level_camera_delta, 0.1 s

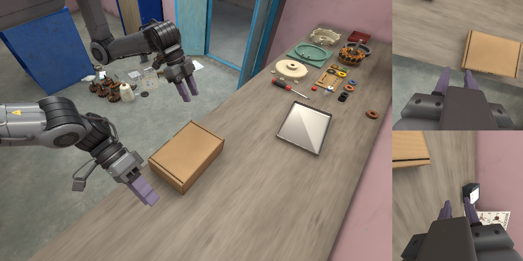R -105 477 181, 62 62 -49, 50 -78 -36, 32. L -12 460 547, 38 88 -29, -60 -1 -80, 36. Base. Camera 1409, 1 77 64, 100 -2 0

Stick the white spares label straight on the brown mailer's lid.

R509503447492503489500 L500500500 B500500500
